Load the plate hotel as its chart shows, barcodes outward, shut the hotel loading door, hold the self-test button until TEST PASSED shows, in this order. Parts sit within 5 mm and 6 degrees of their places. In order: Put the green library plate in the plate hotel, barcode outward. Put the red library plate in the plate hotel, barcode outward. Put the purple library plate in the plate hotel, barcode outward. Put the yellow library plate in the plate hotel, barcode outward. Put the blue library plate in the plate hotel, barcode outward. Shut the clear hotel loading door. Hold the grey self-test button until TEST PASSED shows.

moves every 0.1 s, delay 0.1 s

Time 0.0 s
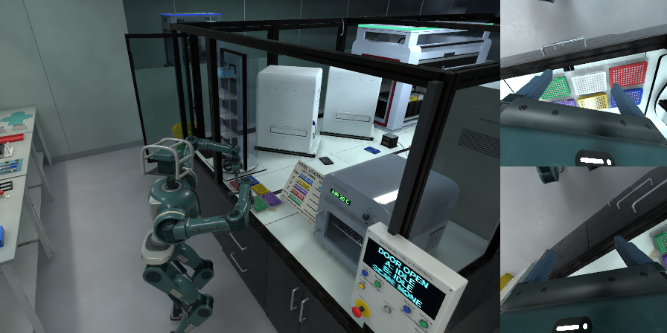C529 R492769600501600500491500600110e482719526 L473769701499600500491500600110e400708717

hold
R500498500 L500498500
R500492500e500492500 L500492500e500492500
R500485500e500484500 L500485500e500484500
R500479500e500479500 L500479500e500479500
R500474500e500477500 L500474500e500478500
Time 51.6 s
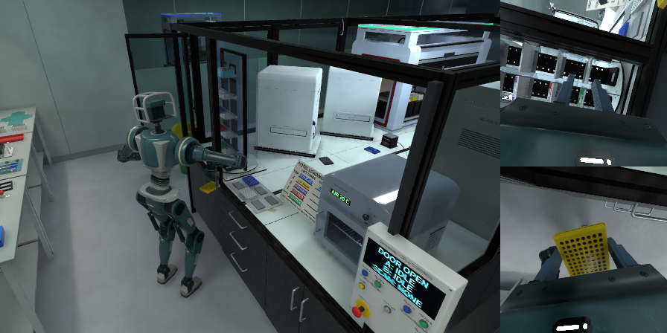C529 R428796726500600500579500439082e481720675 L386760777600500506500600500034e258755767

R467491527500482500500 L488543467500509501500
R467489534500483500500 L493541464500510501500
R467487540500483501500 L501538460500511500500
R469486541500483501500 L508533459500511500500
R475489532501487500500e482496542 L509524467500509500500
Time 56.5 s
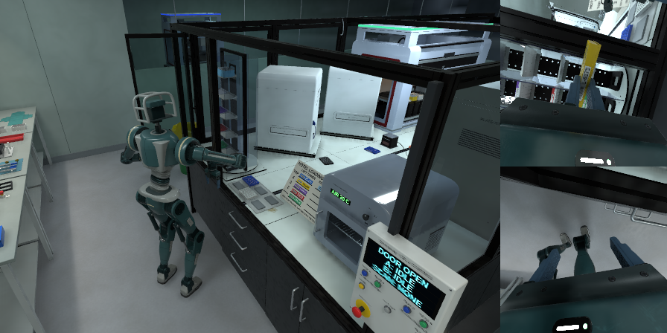C529 R432797727500600500577500436094e481720674 L392749778600500510500600500013e263759768

R526500507500519499500 L499451524500494500500
R528500507500520499500 L501450527500493499500
R527500507500519500500 L502450528500493499500
R527500507500519500500 L501449526500494500500
R526500508500519500500 L498448523500494500500e517475532
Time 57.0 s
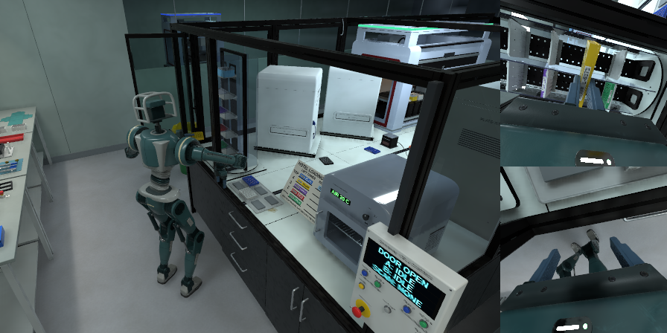C529 R447797730500600500549500413094e481717668 L392722791598500522500600500013e270753781

R526500508500520500500 L495445519500494500500e516472531
R526501508500520500500 L492445515500493500500e516471528
R526501509500519499500 L490445513500493499500e516469525
R526500509500519499500 L490446513501493499500
R525500509500519500500 L492446515501493500500
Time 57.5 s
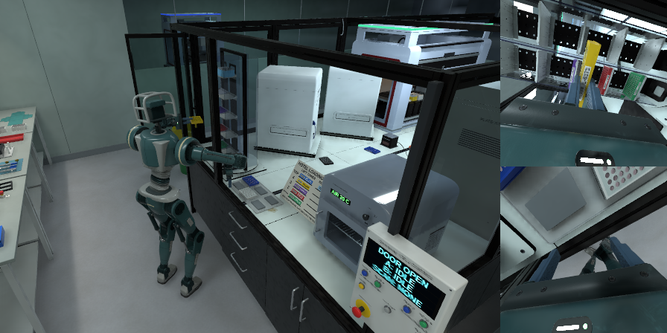C529 R461797734500600500515500401094e481716667 L388693801594500533500600499013e278738797

R524501509500519500500 L494447518500494500500
R524501510500519500500 L496448520500494500500
R524501510500520500500 L496448520500493500500
R524501511500520500500 L499450520501493500500e520461511
R523501511500520499500 L504453521501494499500
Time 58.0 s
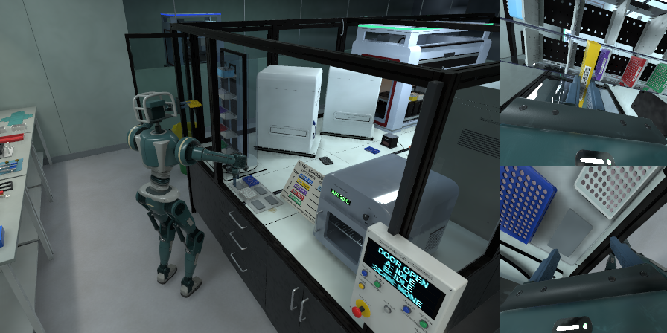C529 R474797739499600500479500402094e481716669 L385665810589500545500600500013e289719807

R523501512500519499500 L515464521500496499500
R523501512500519500500 L530475521
R523501512500519500500 L541486519500499500500
R523501512500519500500 L546493517
R523501512500519499500e500501514 L540498513
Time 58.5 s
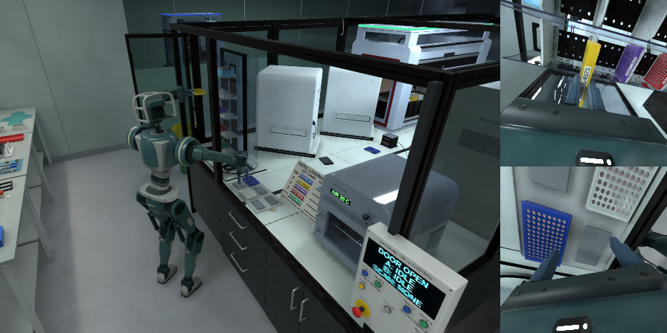C529 R486798746499600500445500416094e481718675 L396647821587500550500600499013e305706810

R522501512500520499500e500500516 L529500509
R522500512500520499500 L517500505
R522500513500519500500 L508500502
R520501511500516500500 L503500501
R514501507500512500500
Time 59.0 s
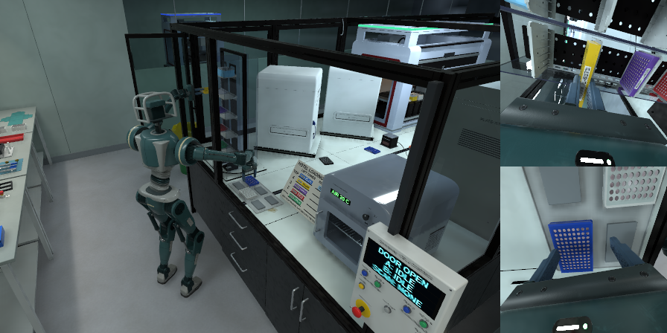C529 R499798752500600500419500442094e481719683 L410647826586500551500600500013e316704810

R508500504500508500500
R504500503500504499500
R502500502
hold
hold
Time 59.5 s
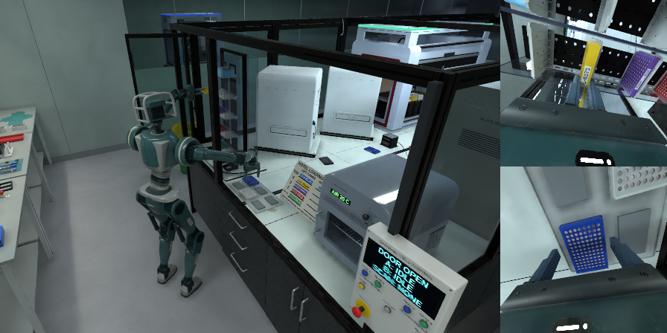C529 R503798755500600500412500453094e480720687 L410647826586500550500600500013e316704810

hold
R501503498 L510501505e503496499
R500507497 L521501512500501500500e511496498
R500510496 L530503517499501501500e519496496
R500510497 L532505518499500502500
R500508498 L523506512
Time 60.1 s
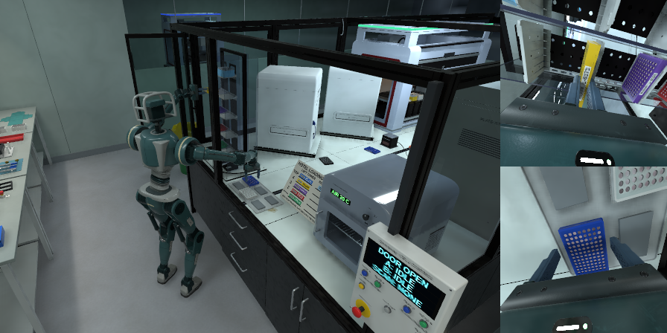C529 R503801754500600500412500453094e480721687 L418647830587501549500600499013e320702809

R500508500 L511506506499500501500
R499509500 L502505502
R500509500 L500503501500500501500
R500508500
R500506500
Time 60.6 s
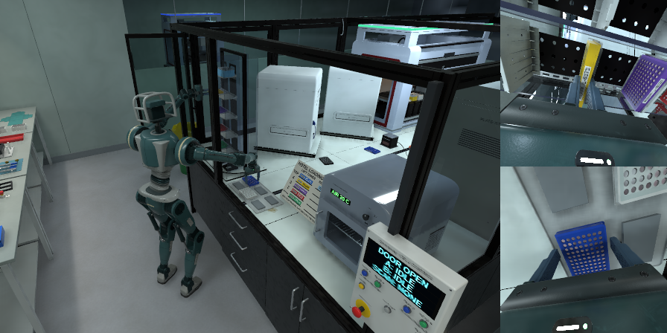C529 R503805753500600500412500453094e480723688 L424650834587503549497600498013e325702808

hold
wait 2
L500501501
R500500500500500500479 L500501501500500500521
hold
hold
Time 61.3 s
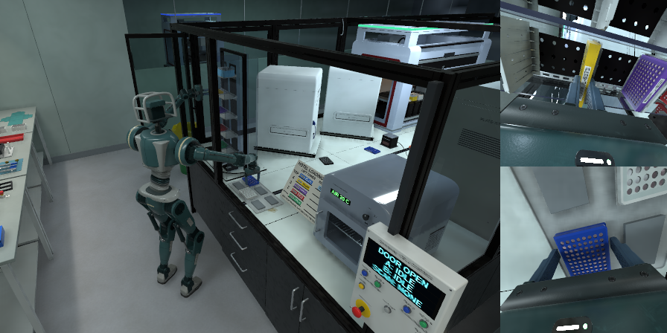C529 R503807753500600500412500453092e479724688 L424650834587503549497600498016e325702808

hold
R500499500 L498499499
R500491500 L490500494501500499500
R500482500 L483502490502499497500
R496476499500497500500 L486510492
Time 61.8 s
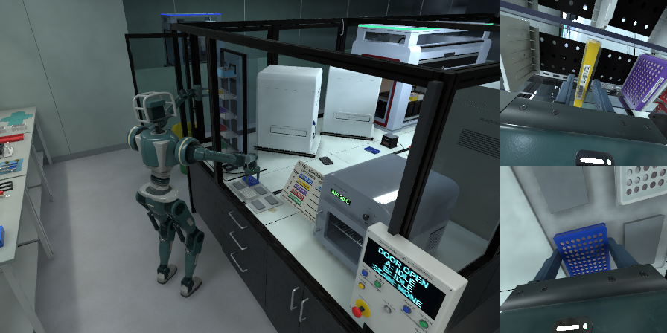C529 R503806753500600500412500453083e480723688 L423650833587503550498600498034e324703808

R492477496500494500500 L495518498500500499500
R486486492500488501500 L507515504
R480495489500483501500 L513505507e505499499
R477499487500481500500 L515500507
R476499487500481500500 L513500507
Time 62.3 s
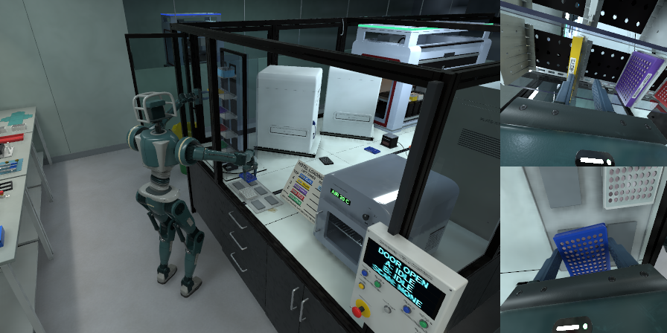C529 R497797750500600500421500439083e481719681 L422656833587500550500600499034e321708809

R476500487500481501500 L509500506
R476500487500481501500 L505500503
R476500487500480500500
R475500487500480500500 L499500499
R475500487500481501500 L490500495
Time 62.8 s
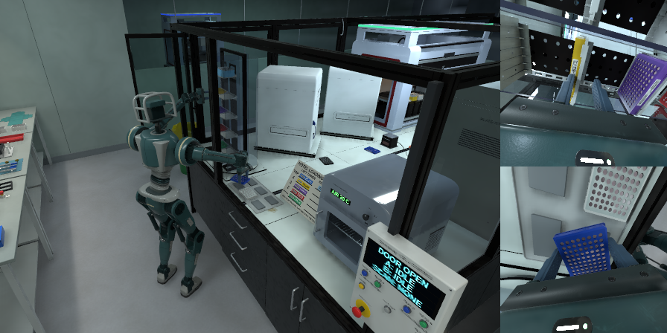C529 R484797743500600500448500415083e482717672 L426656835587500550500600499034e325707808

R476499488500481501500 L479500489
R475499489500480500500 L468502481
R474500490500481500500e500496495 L463506476500501500500e470510504
R474500489500481500500 L467518475500503500500e468517502
R474499490500481500500 L476531476500505500500e470524499
